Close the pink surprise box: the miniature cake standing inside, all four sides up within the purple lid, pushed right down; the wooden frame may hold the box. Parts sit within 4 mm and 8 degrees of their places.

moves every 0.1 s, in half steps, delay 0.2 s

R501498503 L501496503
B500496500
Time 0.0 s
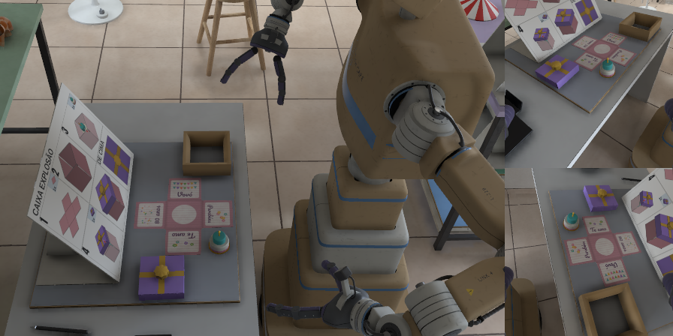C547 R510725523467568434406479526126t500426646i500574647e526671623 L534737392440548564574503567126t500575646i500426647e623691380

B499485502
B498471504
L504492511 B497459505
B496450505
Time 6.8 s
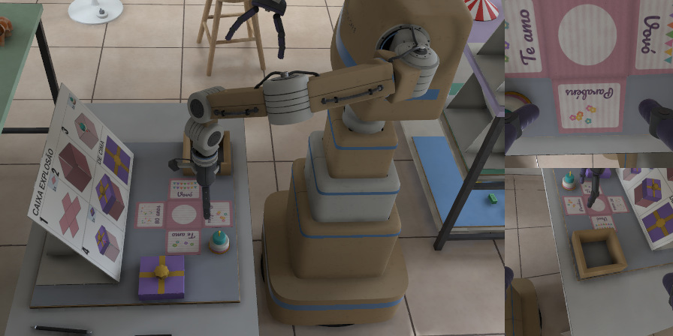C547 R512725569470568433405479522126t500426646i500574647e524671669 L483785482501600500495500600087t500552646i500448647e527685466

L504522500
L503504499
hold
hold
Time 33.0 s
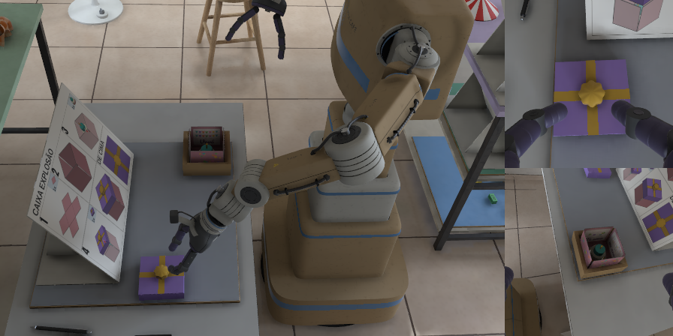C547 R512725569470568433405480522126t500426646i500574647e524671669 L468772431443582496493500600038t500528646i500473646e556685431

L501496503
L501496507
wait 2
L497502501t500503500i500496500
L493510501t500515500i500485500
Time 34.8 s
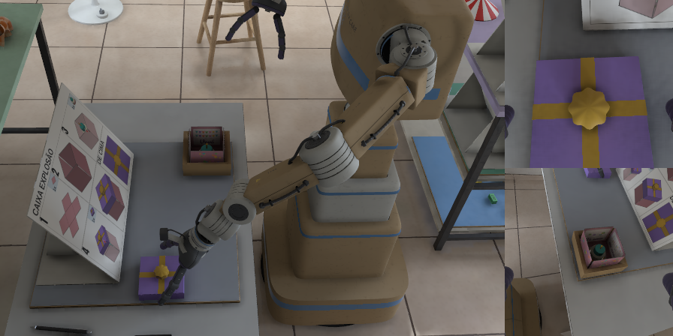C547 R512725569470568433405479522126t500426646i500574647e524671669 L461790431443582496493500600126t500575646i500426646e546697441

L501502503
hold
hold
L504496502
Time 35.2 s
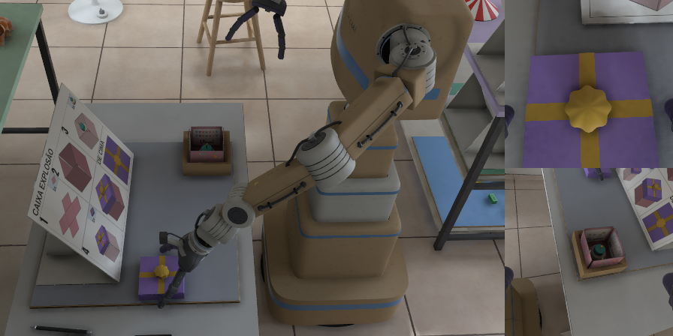C547 R512725569470568433405479522126t500426646i500574647e524671669 L461792431443582496493500600126t500574646i500426646e545699442

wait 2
Lt500494500i500505500
hold
Li500505500
Lt500496500i500505500
Li500505500
Lt500497500i500505500
Lt500497500i500504500
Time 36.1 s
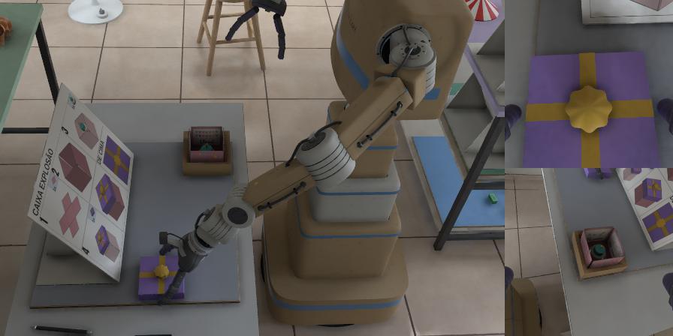C547 R512725569470568433405479522126t500426646i500574647e524671669 L461792431443582496493500600116t500566646i500434647e545699442

Li500504500
Lt500497500i500504500
Lt500497500i500504500
Lt500497500i500504500
Lt500497500i500505500
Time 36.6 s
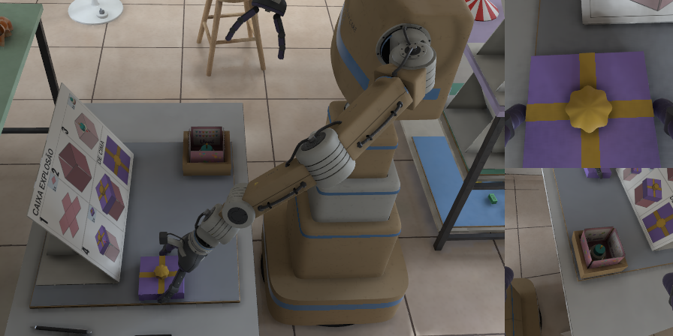C547 R512725569470568433405479522126t500426646i500574647e524671669 L461792431443582496493500600106t500562646i500440647e545699442

Lt500499500i500499500
Lt500496501i500507501
Lt500490501i500516501
Lt500486502i500524501
L501484503i500522501
L503462503t500485501i500523500
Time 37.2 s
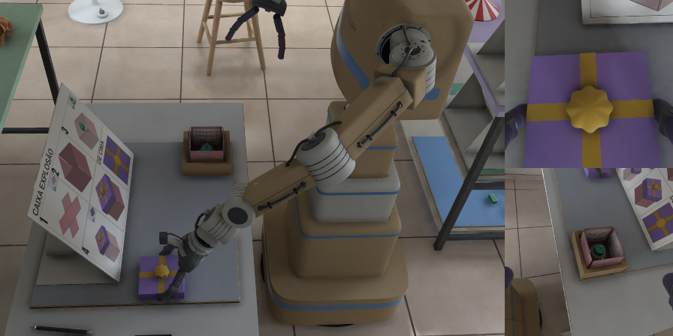C547 R512725569470568433405479522126t500426646i500574647e524671669 L461792431443582496493500600100t500560646i500443647e545699442

L504434502t500484501
L503412503
L505404518e513438482
L510410544e513440486
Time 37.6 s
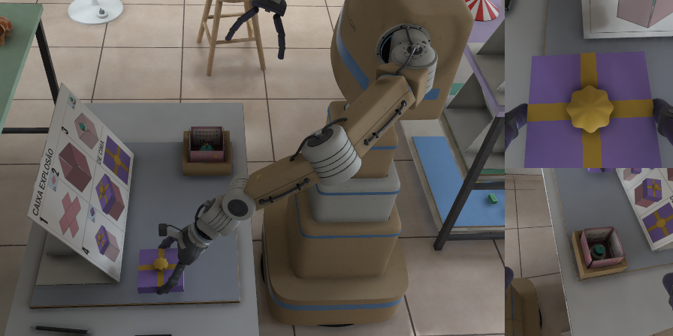C547 R512725569470568433405479522126t500426646i500574647e524671669 L461780431442582496493500600099t500559647i500444647e548690437

L518434572e508458493
Re500502500 L519464592e497476503
L521482602e485486513
L522492605501502498500e478494519
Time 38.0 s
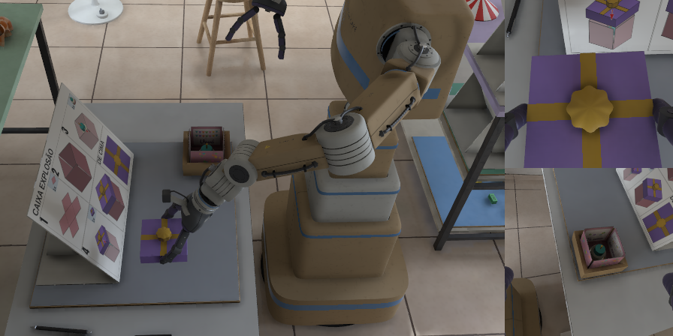C547 R512725569470568433405479522126t500426646i500574647e524671669 L464766445442581496493500600099t500559647i500443647e551680435

L524496606e467496524
L523498608e460494534
L523496608
L523496608
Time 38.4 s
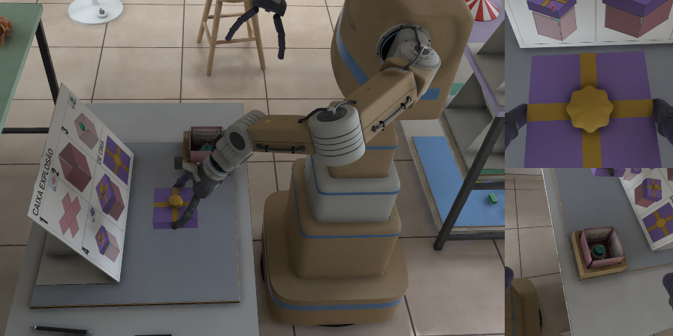C547 R512725569470568433405480522126t500426646i500574647e524671669 L468765468443582496493500600099t500559647i500443647e545679439

L524498606
L522496605
L522496605
L524498606e448498589
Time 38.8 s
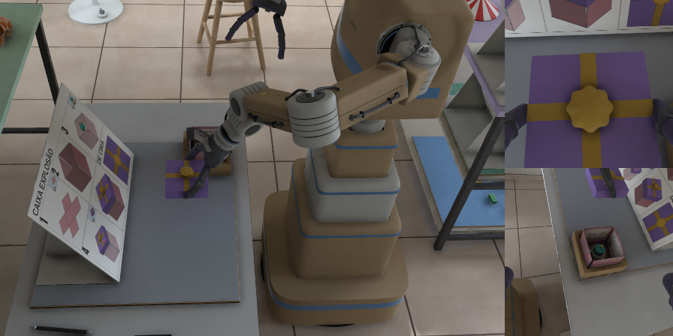C547 R512725569470568433405480522126t500426646i500574647e524671669 L473765491443582496493500600099t500559647i500443647e535678451

L524498606e449498597
L522496605500502500500
L522498600
L523500599
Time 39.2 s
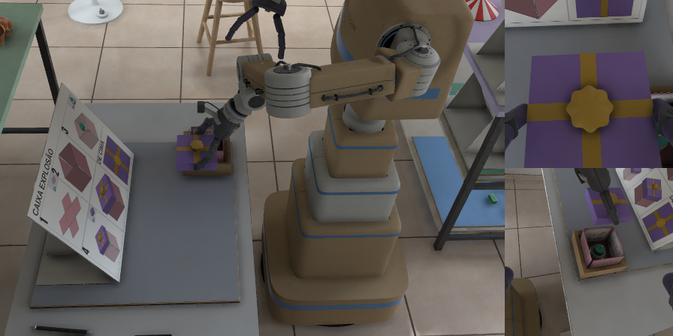C547 R512725569470568433405480522126t500426646i500574647e524671669 L478765514443582497494500600099t500559647i500443647e525678471

L520506577
L512514550
L507514523
L504506506
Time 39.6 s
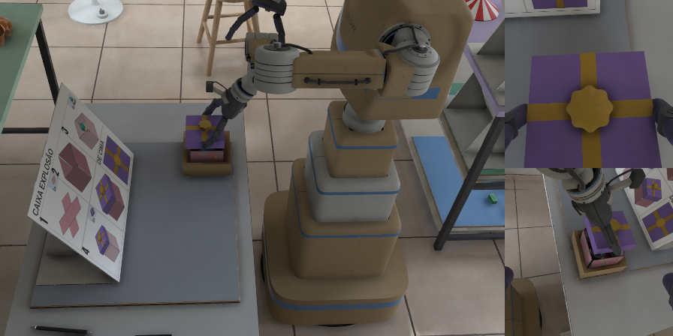C547 R512725570470568433405480522126t500426646i500574647e524671669 L481767531443582497494500600099t500559647i500443647e521681488

hold
hold
hold
hold
hold
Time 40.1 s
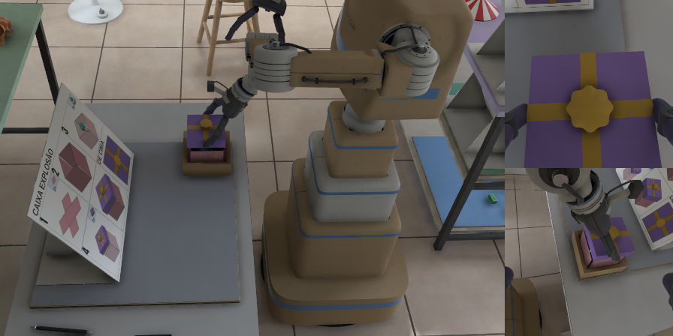C547 R512725569470568433405480522126t500426646i500574647e524671669 L482768532443582497494500600099t500559647i500443647e521682489

L504498495
hold
hold
hold
L501500498
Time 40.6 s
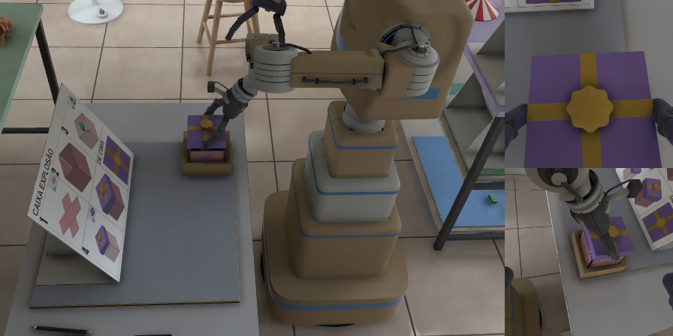C547 R512725569470568433405480522126t500426646i500574647e524671669 L482768532443582497495500600099t500559647i500443647e521682489

L500504496503500497500
L499506493507500494500
L499506493508500493500
L500504496508500493500
L503502499
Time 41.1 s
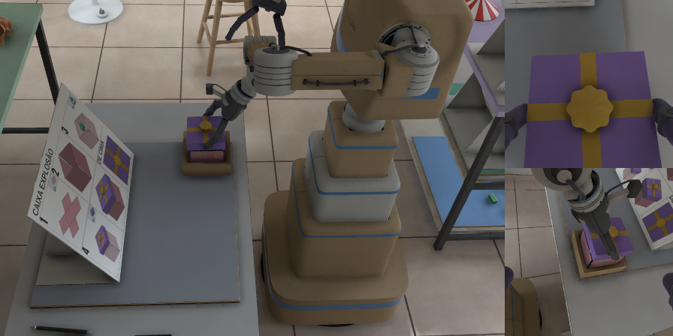C547 R512725569470568433405480522126t500426646i500574647e524671669 L481770531445584500494497600099t500559647i500443647e521683485

L507502503
L506504505499500502500
L504506502496500505500
L502506501495500506500
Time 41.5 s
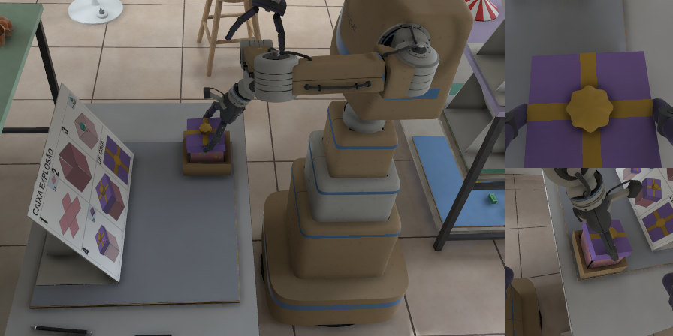C547 R512725569470568433405480522126t500426646i500574647e524671669 L482771531447585502494494600099t500559647i500443647e522684484

L504506502495500506500
L504508500493500506500
L503508499494500504500
L503506499
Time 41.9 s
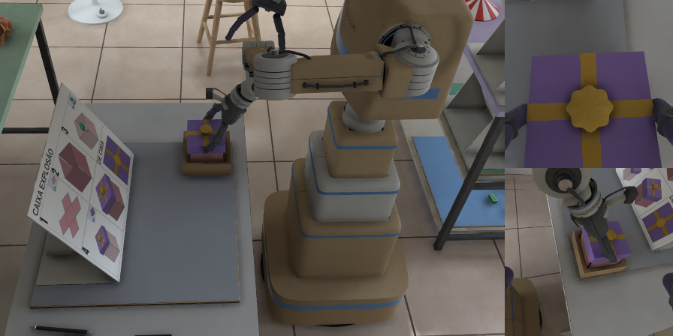C547 R512725569470568433405480522126t500426646i500574647e524671669 L482773532444583498494498600099t500559647i500443647e521686488

L503508499499500502500
L503508499
L503508499
L503508499
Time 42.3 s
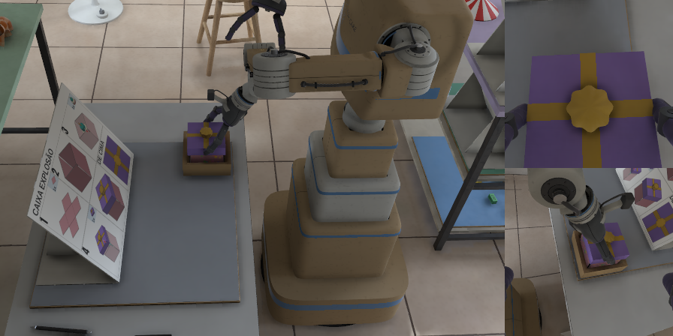C547 R512725569470568433405480522126t500426646i500574647e524671669 L482776532442582497494500600099t500559647i500443647e521688490

L503508499
L503508499
L503508497
L503508497
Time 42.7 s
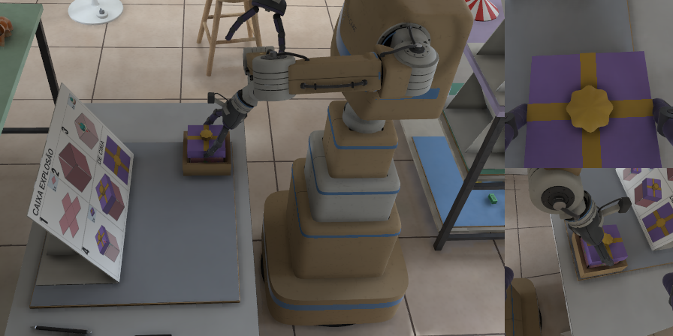C547 R512725569470568433405480522126t500426646i500574647e524671669 L482778532442582497495500600099t500559647i500443647e521689490

L503496499
hold
L501498498500500500500
hold
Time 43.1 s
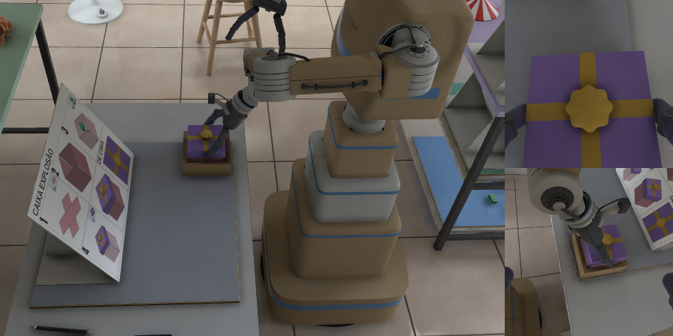C547 R512725569470568433405480522126t500426646i500574647e524671669 L482778532442582497495500600099t500559646i500443647e521689490

hold
L503498499
L503498497t500492501i500513501
Lt500499500i500501500
Lt500502500i500498500
Lt500503500i500496500
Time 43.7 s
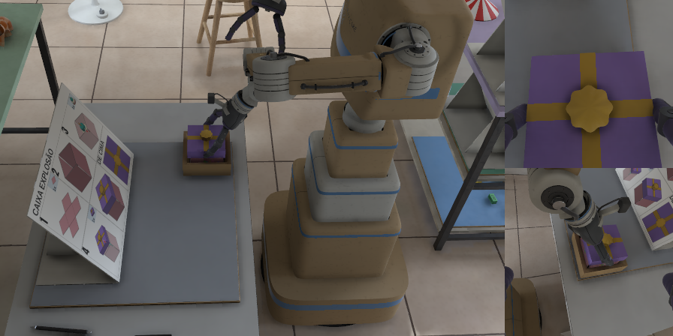C547 R512725569470568433405480522126t500426646i500574647e524671669 L482778532442582497495500600101t500560646i500442646e521689489

Lt500508500i500491500
Lt500515499i500484500
Lt500512500i500487500
Lt500506500
hold
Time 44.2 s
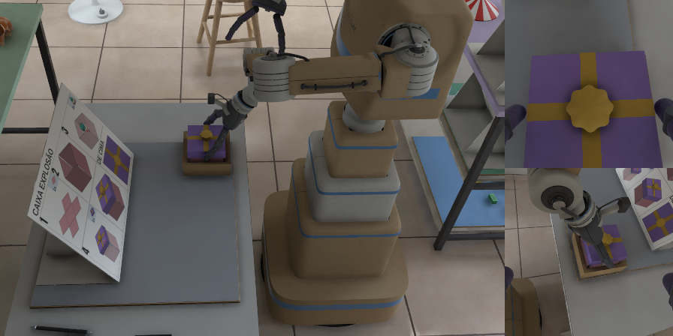C547 R512725569470568433405480522126t500426646i500574647e524671669 L482778532442582497495500600126t500572646i500429647e521689489

hold
L503490499
L503472499
L507452499
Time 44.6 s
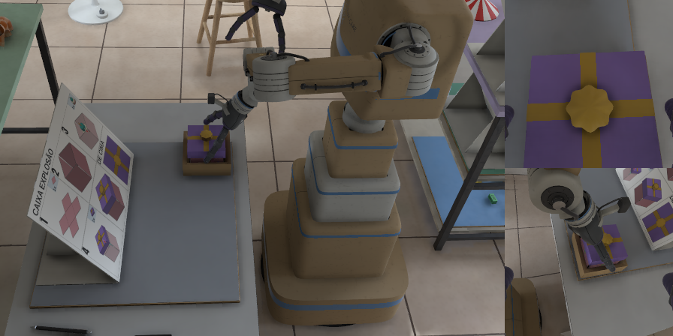C547 R512725569470568433405480522126t500426646i500574647e524671669 L482777532442582497495500600126t500575646i500426647e521689489

L517438501499500502500
L534436502499500506500e499442522
L549438503498500508500e502428543
L554444503498498510500e508428554
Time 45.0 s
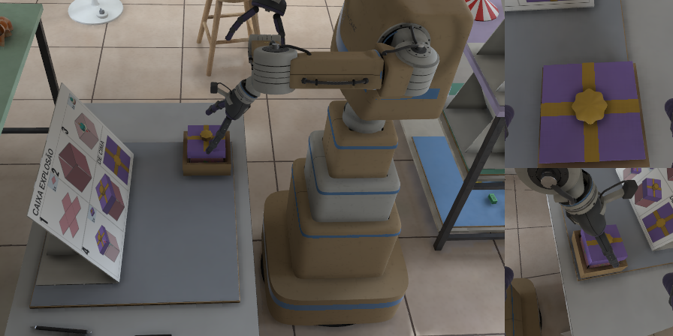C547 R512725569470568433405480522126t500426646i500574647e524671669 L485766532440580498495499600126t500575646i500426647e521679490

L541460501498498508500e511446553
L527476499e510462535
L512488497
hold
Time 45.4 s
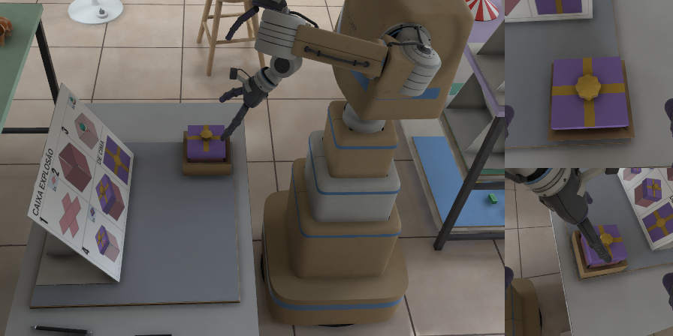C547 R512725570470568433405479522126t500426646i500574647e524671669 L494757533436577497495500600126t500575646i500426647e523667501

hold
hold
L504498500499500502500
hold
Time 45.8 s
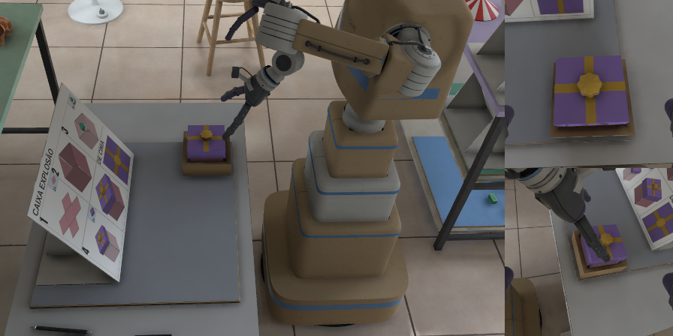C547 R512725569470568433405480522126t500426646i500574647e524671669 L494756532436577497495500600126t500575646i500426647e523666501

hold
hold
hold
hold
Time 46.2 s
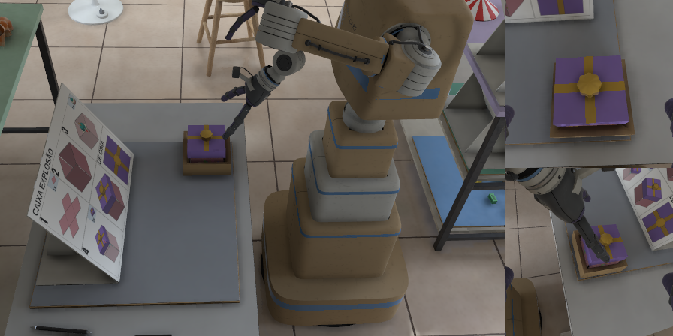C547 R512725569470568433405480522126t500426646i500574647e524671669 L494756532436577496495500600126t500575646i500426647e523666502

hold
hold
hold
hold
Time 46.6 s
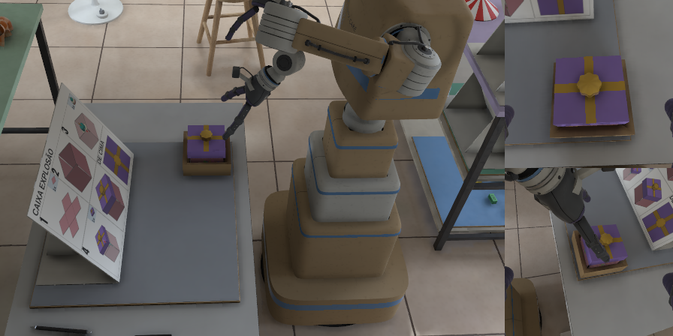C547 R512725569470568433405480522126t500426646i500574647e524671669 L494756532436577496495500600126t500575646i500426647e523666502

hold
hold
hold
hold
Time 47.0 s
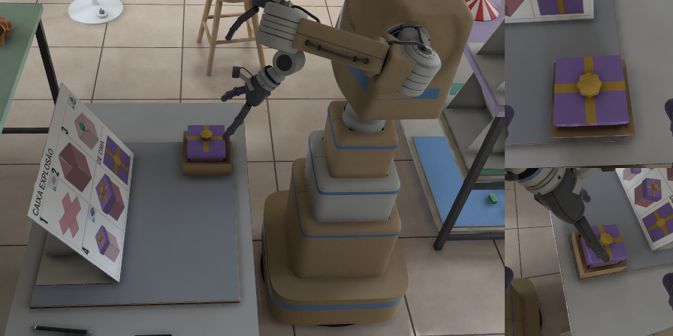C547 R512725569470568433405480522126t500426646i500574647e524671669 L494756532436577496495500600126t500575646i500426647e523666502

done
